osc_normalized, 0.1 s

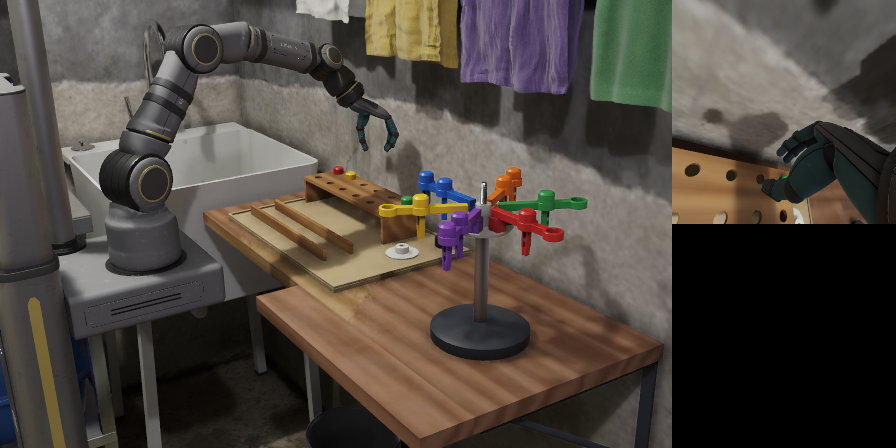R 608 58 186, 1 0 -100, 87 -50 0, 33, tips 13 16 104, 18 62 106, 4 62 105. Base. Camera -299 -1392 632, 45 82 -34, 87 -49 -3

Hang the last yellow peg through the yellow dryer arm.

[0.011, 0.142, -0.050, 0.000, 0.000, 0.000, 0.17, 0.000, 0.000, 0.000, 0.000, 0.000, 0.000, 0.000, 0.000, 0.000, 0.000, 0.000, 0.000]
